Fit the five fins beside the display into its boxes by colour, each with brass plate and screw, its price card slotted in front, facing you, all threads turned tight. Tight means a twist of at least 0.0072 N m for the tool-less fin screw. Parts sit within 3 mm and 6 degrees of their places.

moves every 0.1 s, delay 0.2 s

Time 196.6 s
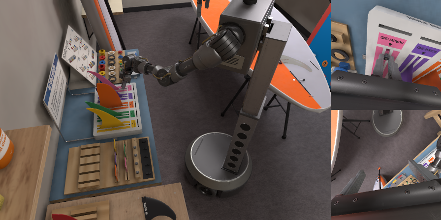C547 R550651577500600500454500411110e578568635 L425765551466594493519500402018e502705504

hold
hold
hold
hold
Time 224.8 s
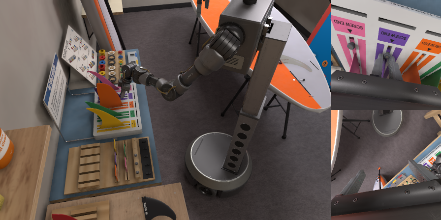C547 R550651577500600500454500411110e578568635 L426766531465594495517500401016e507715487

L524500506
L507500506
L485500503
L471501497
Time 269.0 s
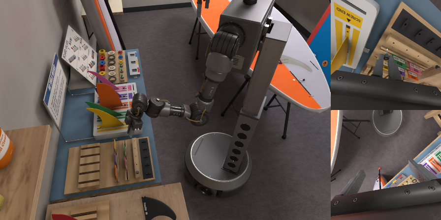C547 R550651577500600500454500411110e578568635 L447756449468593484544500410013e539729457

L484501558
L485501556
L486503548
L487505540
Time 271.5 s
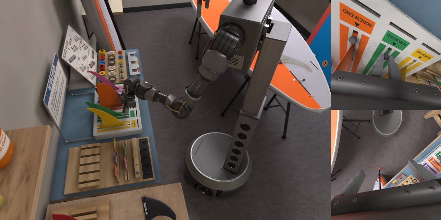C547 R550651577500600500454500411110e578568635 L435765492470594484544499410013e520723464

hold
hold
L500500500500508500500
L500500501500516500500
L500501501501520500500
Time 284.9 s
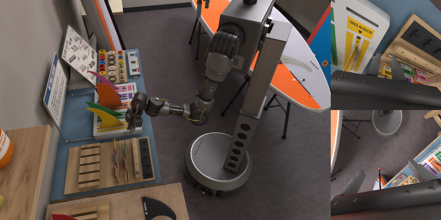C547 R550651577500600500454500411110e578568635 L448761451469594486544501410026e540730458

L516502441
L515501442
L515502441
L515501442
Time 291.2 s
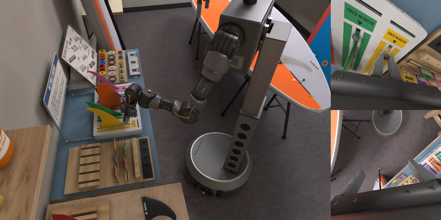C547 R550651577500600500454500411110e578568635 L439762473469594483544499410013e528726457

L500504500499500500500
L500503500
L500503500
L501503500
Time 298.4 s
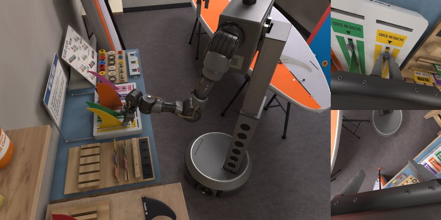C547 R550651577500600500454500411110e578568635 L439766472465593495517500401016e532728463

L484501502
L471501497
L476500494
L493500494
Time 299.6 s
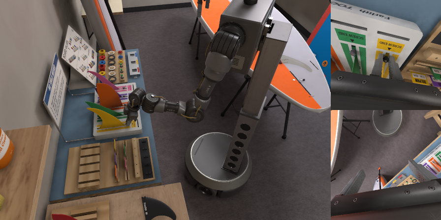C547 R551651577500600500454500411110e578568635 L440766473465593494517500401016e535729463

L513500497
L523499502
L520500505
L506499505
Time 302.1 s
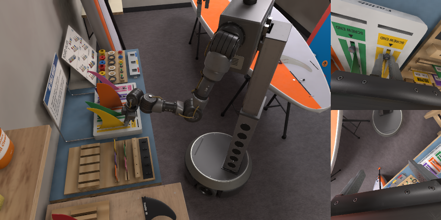C547 R550651577500600500454500411110e578568635 L438766473465593494517500401016e532728463

hold
hold
hold
hold
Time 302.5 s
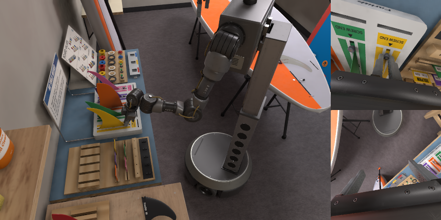C547 R550651577500600500454500411110e578568635 L438766473465593494517500401013e532728463

L501500501500506500496
L501500501500514500500
L501500501500519500500
L500500502500520500500
L500500501500515500500
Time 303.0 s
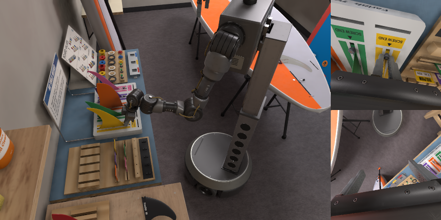C547 R550651577500600500454500411110e578568635 L438766473464593497508500400013e533729466

hold
hold
hold
L500500500500500500513
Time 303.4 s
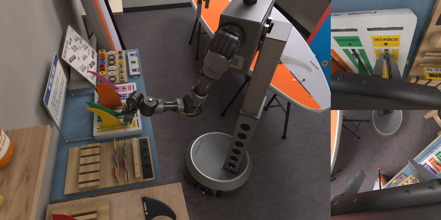C547 R550651577500600500454500411110e578568635 L438766473465593504488500401013e532729472

hold
hold
hold
hold
hold
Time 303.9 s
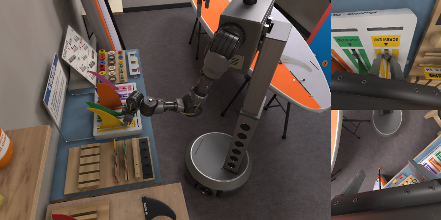C547 R550651577500600500454500411110e578568635 L438766473465593504488500401026e532729472

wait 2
L503493500500495500500
L506486499500489500540
L512482495500485502540
L518481489499485505540
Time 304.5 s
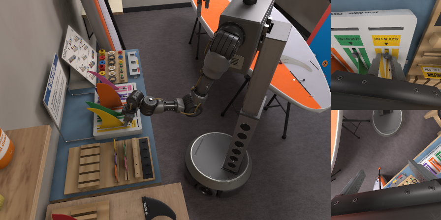C547 R550651577500600500454500411110e578568635 L439764473465593503493500400026e532729472

L527482479499488509533
L533484469499492512500
L533487460499495512500
L527490454498496511500
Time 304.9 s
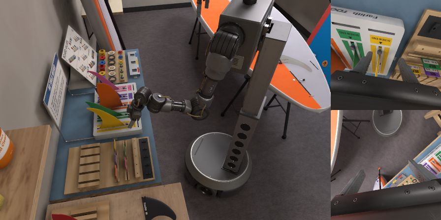C547 R550651577500600500454500411110e578568635 L449756465455589495512500401070e547732467

L515495449498497508500e508500528
L503501446498498505500e477496536
L495506445e456493529
L492508446e451491508
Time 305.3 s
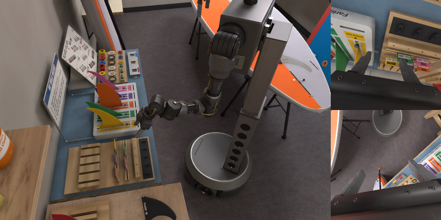C547 R551651577500600500454500411110e578568635 L456753448445583491516500401070e555733474

L490506445500500500500e456491486
L491506445
L492505449
L493504456
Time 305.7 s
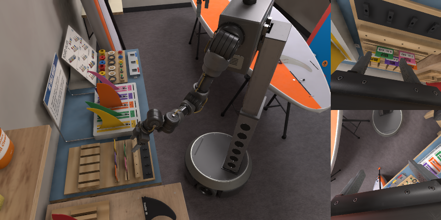C547 R550651577500600500454500411110e578568635 L452757426444582491516500401070e536729480

L494503469
L496502481
L499500491
L500499497
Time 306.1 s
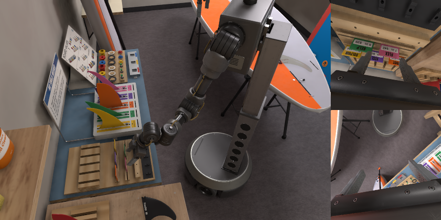C547 R550651577500600500454500411110e578568635 L450759410444582491516500401070e529727467

hold
L500500500
hold
hold
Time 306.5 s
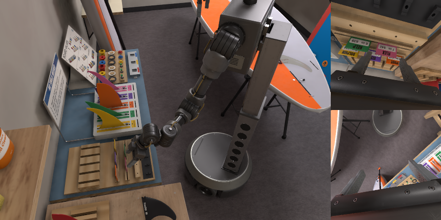C547 R550651577500600500454500411110e578568635 L449759409444582491517500401070e528727465

L496509499
L492518498
L492522498
L494518498
L497511499
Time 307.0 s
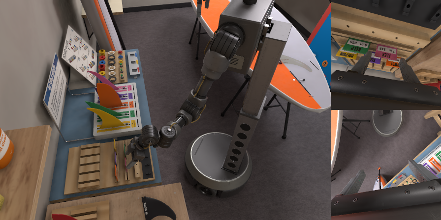C547 R550651577500600500454500411110e578568635 L448762408444583491517500401070e532728462

hold
hold
hold
hold
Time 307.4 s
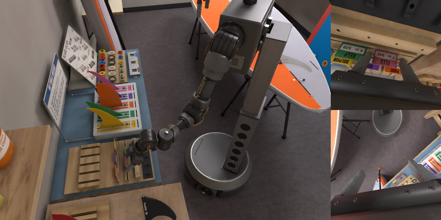C547 R550651577500600500454500411110e578568635 L446767408444583491517500401070e535728459

L500500500500500500496
hold
hold
L500500500500500500496
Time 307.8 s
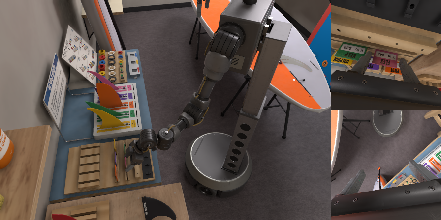C547 R550651577500600500454500411110e578568635 L446767408444582491517500401066e535728459

hold
L500499500500500500496
hold
L500500500500500500496
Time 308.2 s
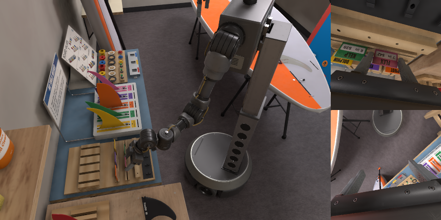C547 R550651577500600500454500411110e578568635 L446767408444582491517500401060e535728459

hold
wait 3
L500488500
L499476500
L499464501
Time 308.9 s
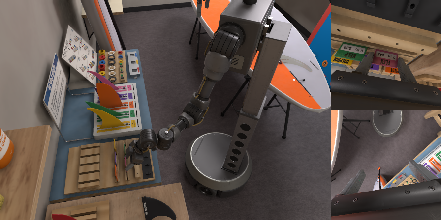C547 R550651577500600500454500411110e578568635 L446767408444583491516500401059e535728459

L501462505
L505471518
L508486534
L511496547
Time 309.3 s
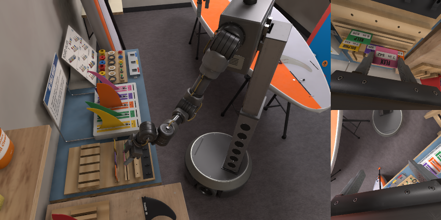C547 R550651577500600500454500411110e578568635 L446753409444582490517500401059e525726464

L514499554
L516500558
L515500558
L512500557
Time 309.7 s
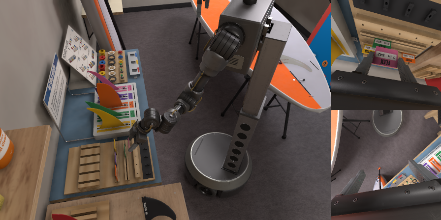C547 R550651577500600500454500411110e578568635 L451751428444583490517500401059e527726480

L509500556
L505501555
L503503554501501500500e525499420
L498504554e494490423
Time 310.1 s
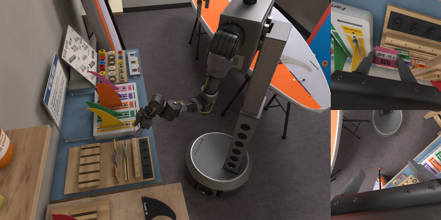C547 R550651577500600500454500411110e578568635 L456750454444582490517499402059e556733469

L493505558501501499500e470484437
L490506559e455483461
L489504560e449486483
L489503558e449490503
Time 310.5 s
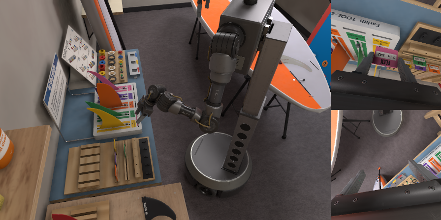C547 R550651577500600500454500411110e578568635 L456752474445583491517500401059e551729445

L489502558e451492517
L488502557e455492526
L488502558
L488502558
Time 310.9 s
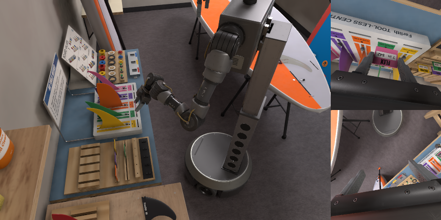C547 R550651577500600500454500411110e578568635 L452753501445583491517500401059e526722446

L488502559
L489502558
L490502557
L490502556
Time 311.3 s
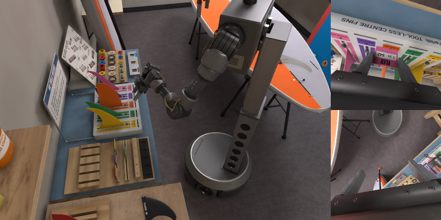C547 R550651577500600500454500411110e578568635 L448754522445583491517500401059e514720457

L491502554
L492504546
L494507537
L496509526
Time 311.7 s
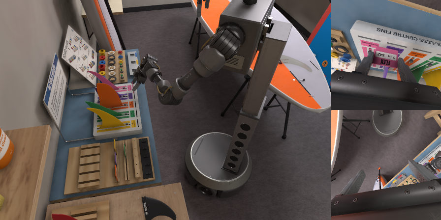C547 R550651577500600500454500411110e578568635 L444755544445583491517500401059e504714476

L498509518
L498506509
hold
hold
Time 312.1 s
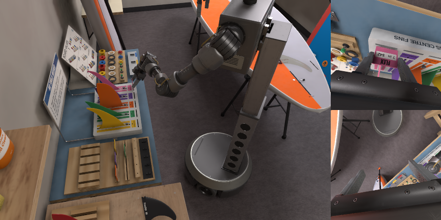C547 R550651577500600500454500411110e578568635 L442759554445583491516500401059e500710487

hold
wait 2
L501500500
L501501499500500501500
L501504499
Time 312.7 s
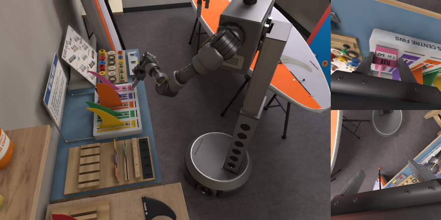C547 R550651577500600500454500411110e578568635 L442759554445583491516500401059e500709487

L500505500
L500506500
L500505500
L500506500
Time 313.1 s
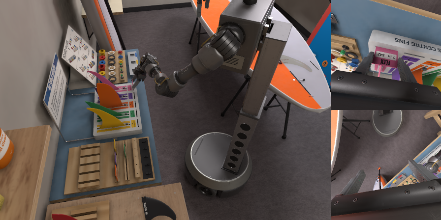C547 R550651577500600500454500411110e578568635 L442761554444582491516500401059e500709487

L500505500
hold
hold
L500500500500500500510
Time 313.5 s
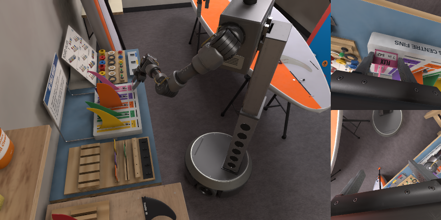C547 R550651577500600500454500411110e578568635 L442763554444582491516500401059e500709487

L500500500500500500507
hold
hold
hold
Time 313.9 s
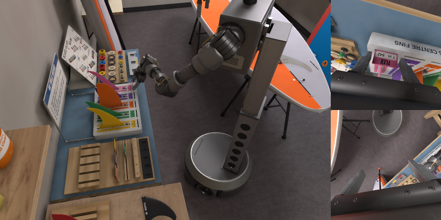C547 R550651577500600500454500411110e578568635 L442763554444583491516500401066e500709487

hold
hold
hold
hold
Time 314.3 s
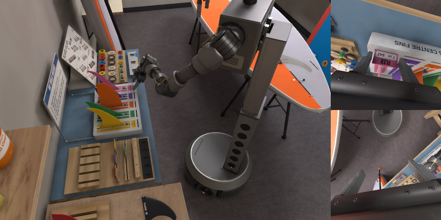C547 R550651577500600500454500411110e578568635 L442763554444583491516500401066e500709487

L504490501
L508479501500500500504
L511472498
L512473491
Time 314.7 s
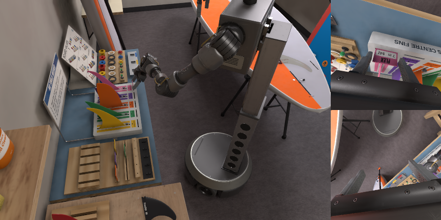C547 R550651577500600500454500411110e578568635 L443760554444583491516501401066e500709487

L511483474
L508493457
L507500445
L507501441
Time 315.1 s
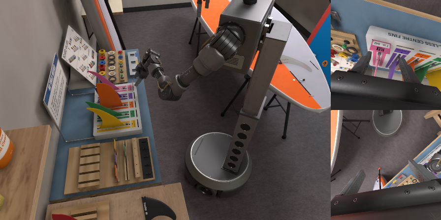C547 R550651578500600500454500411110e578568635 L448751548444583491516501401070e503713482

L507501441e524513456
L507500443e527511459
L507500443e529509459
L508501443e531507459
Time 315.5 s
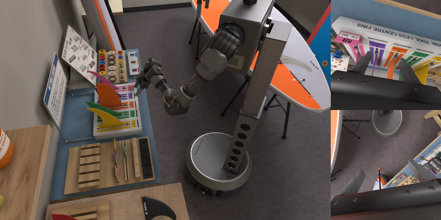C547 R550651577500600500454500411110e578568635 L450752524444583492516501401070e512719463

L508501441499499500500e534506461
L507501441
L507500442
L507500443
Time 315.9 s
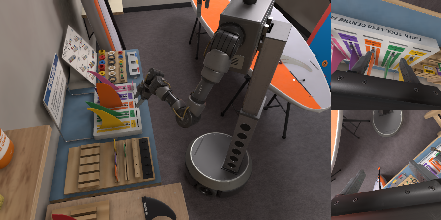C547 R550651577500600500454500411110e578568635 L453752498445583491517500401070e529723443

L508500443
L507500443
L503500443
L499500442
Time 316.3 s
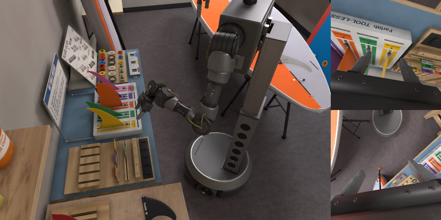C547 R550651577500600500454500411110e578568635 L456752477445583491516500401070e544726439

L493502443
L488505445e481505544
L480506447e468499513
L474506447e465495489
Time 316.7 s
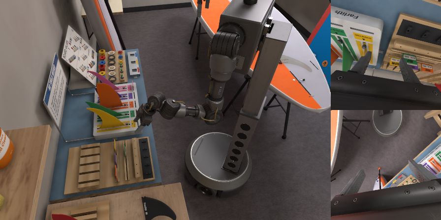C547 R550651577500600500454500411110e578568635 L455753454445583491517500401070e557732461

L472507449500500500500e469493474
L472506450
L474506454
L477505460
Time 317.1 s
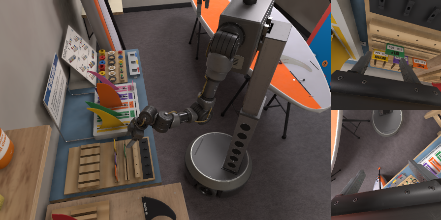C547 R550651577500600500454500411110e578568635 L445756433445583491517500401070e543731461

L483504470
L489502482
L494500491
hold
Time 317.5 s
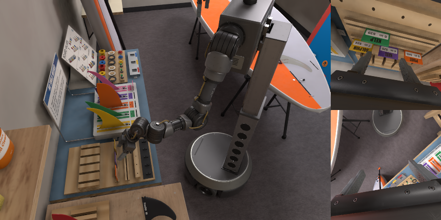C547 R550651577500600500454500411110e578568635 L436759418445583491517500401070e535726448

hold
hold
hold
hold
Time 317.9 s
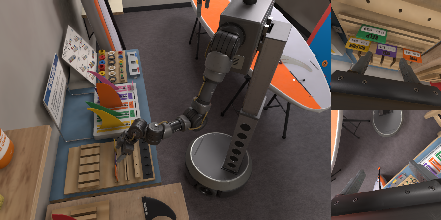C547 R550651577500600500454500411110e578568635 L435758416445583491517500401070e534725446

L496510500
L492519499
L491522498
L493518497
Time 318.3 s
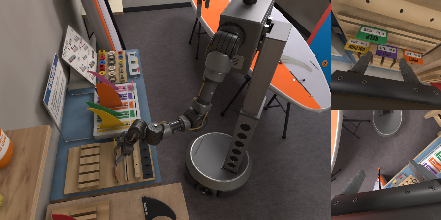C547 R550651577500600500454500411110e578568635 L434761416445583491517500401070e534725445

L496510498
hold
hold
hold
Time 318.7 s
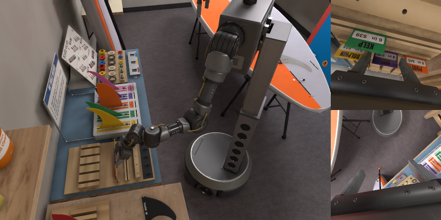C547 R550651577500600500454500411110e578568635 L431767415445583491517500401070e534724442

hold
L500500500500500500496
hold
hold
hold
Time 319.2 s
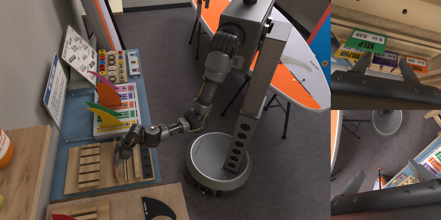C547 R550651577500600500454500411110e578568635 L432767416445583491517500401070e534724442

L500500501500500500496
hold
L500500500500500500496
hold
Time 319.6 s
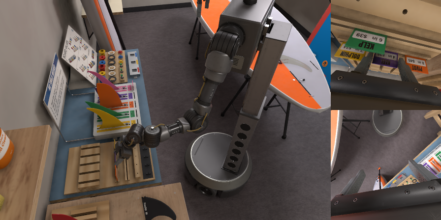C547 R550651577500600500454500411110e578568635 L432767416445583490517500401062e534724442

L500500500500500500496
hold
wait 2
L500488500
L500476501
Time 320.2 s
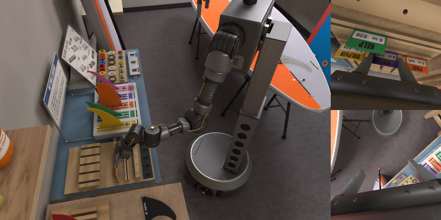C547 R550651577500600500454500411110e578568635 L431767416445583490517500401059e534724442

L500464501
L502462504
L510472516
L519486530
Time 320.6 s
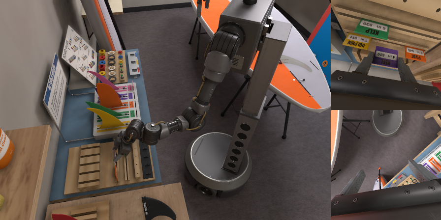C547 R550651577500600500454500411110e578568635 L432757416444582490517500401059e532724444

L527496542
L531498548
L533500551
L532501551
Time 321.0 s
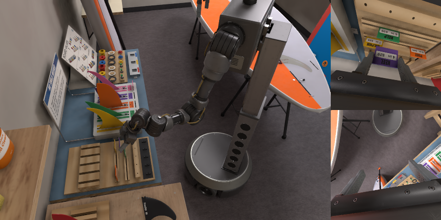C547 R550651577500600500454500411110e578568635 L440751428444583490517500401059e532727457

L529501552
L524501553
L516501554
L508502556
